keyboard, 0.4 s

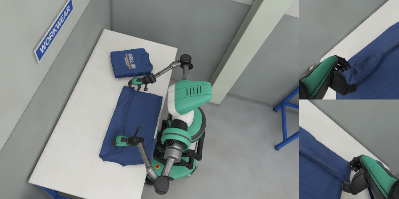R 81 1743 1172, -12 99 3, -96 -13 25, 50, tips 15 14 125, 21 79 125, 4 79 125, -12 80 122, -27 81 109. L -8 1738 678, -13 99 3, 96 13 -25, 51, tips 15 -14 124, 21 -79 125, 4 -79 125, -13 -80 121, -27 -82 109. Base. Camera 2623, 10 85 52, 99 -12 0

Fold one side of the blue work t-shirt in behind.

R> a4 r53 k1 l2 L> a11 r51 w2 k1 q1 l2
